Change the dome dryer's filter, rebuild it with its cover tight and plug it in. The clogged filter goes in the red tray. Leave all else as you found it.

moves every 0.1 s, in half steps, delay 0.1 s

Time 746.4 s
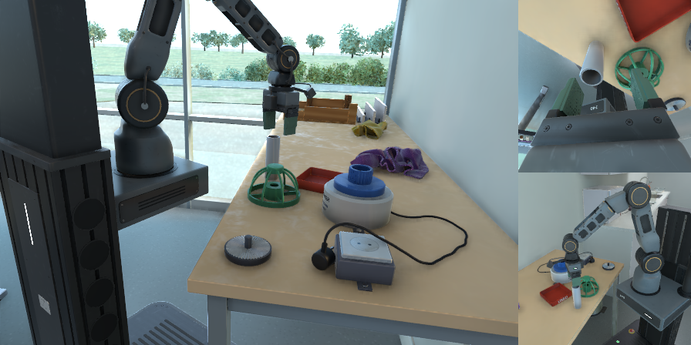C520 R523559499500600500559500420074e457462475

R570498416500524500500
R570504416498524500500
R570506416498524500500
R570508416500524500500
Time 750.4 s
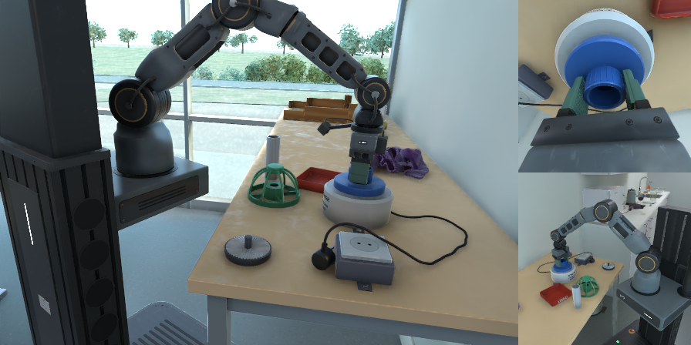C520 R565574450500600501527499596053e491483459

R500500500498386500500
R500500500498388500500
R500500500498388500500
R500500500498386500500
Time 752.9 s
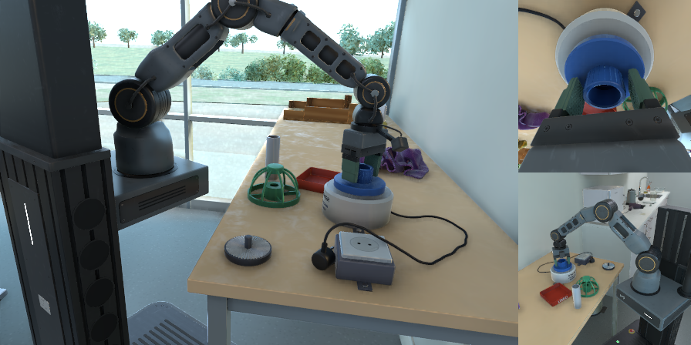C520 R565573449500600500410500457068e491483459

R500500500500614500500
R500500500500614500500
R500500500500612500500
R500500500500612500500
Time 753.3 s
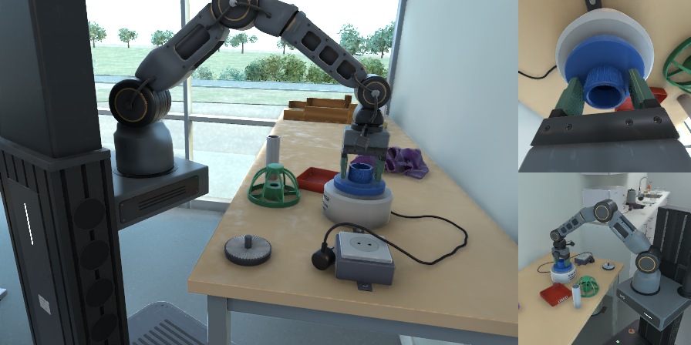C520 R565573449500600500407500538068e491483459

R500500500500614498500
R500500500500614498500
R500500502500612500500
R500500500500614500500
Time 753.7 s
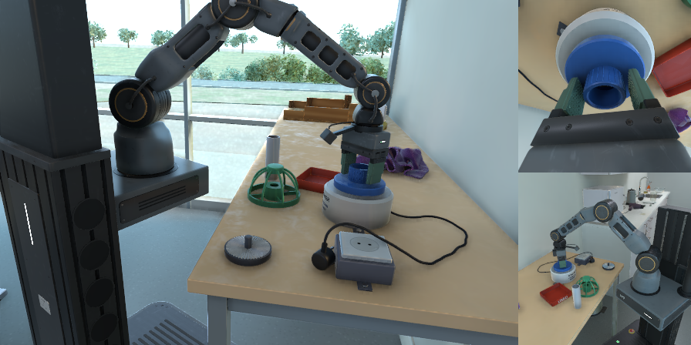C520 R565573449500600500465500594068e491483459

R500500500500614500500
R500498500500612498500
R500500500500614498500
R500500500502614500500
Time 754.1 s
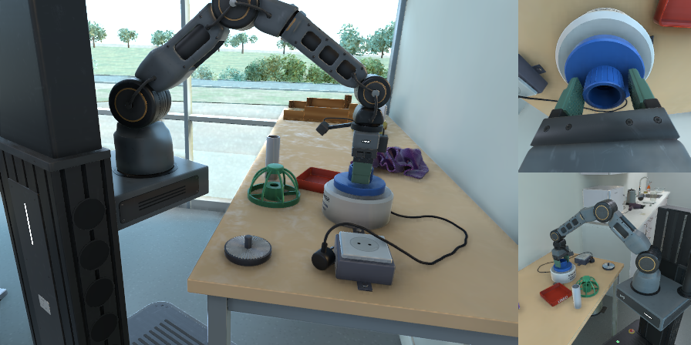C520 R565573450500600499545500589068e491483459

R500500500502614500500
R500500500500608500460
R500500500500590500460
R500500500500566498460
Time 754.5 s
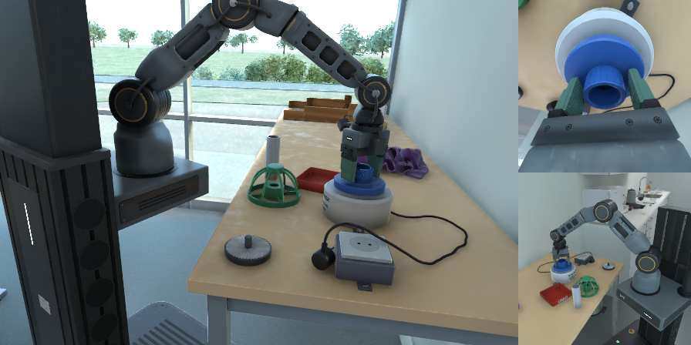C520 R565573449500600500592500538068e491483459

R500500500500538498500
R498500500500514500460
R500500500500502500460
R500500500500498500490
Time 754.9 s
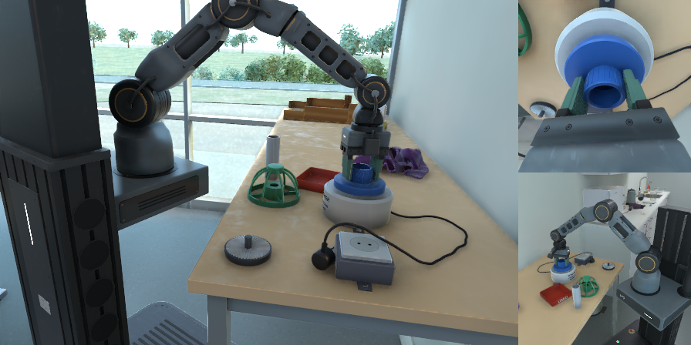C520 R565573449500600500600500507054e491483459

R500500500500498500490
R500500500500500500490
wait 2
R500496500500484500500
R500494500500464500500
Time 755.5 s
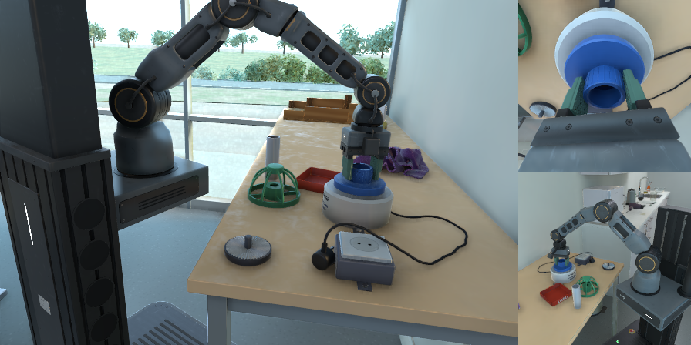C520 R565573449500600500600500509054e491483459

R500494500500434502500
R500494500500408502500
R500494500500394502500
R500494500498392502500
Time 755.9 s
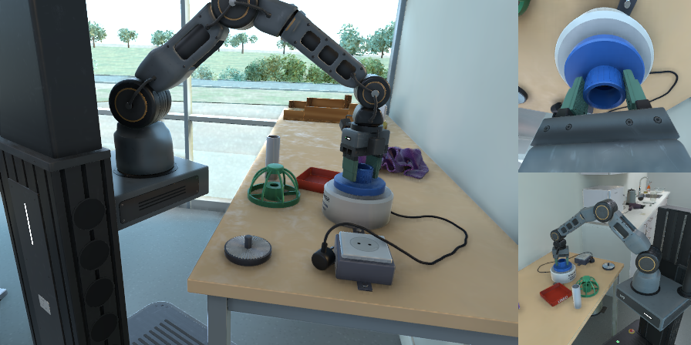C520 R565573449501600500587499550054e491483459

R500494500498392502500
R500494500498392502500
R500494500498392502500
R500494500498390500500
